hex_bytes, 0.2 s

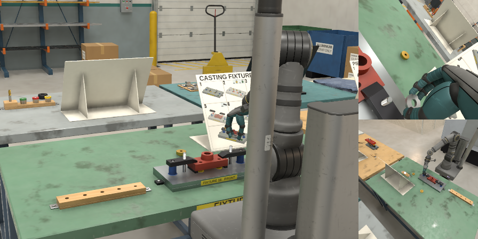R 194 460 1424, 0 100 1, -61 -1 79, 20, tips 12 21 105, 20 53 105, 5 55 106. Base. Camera 578, 1 28 96, 100 -2 0

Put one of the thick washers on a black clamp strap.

8657E28A77FD8027DEF02800800800800800800800800800800800800
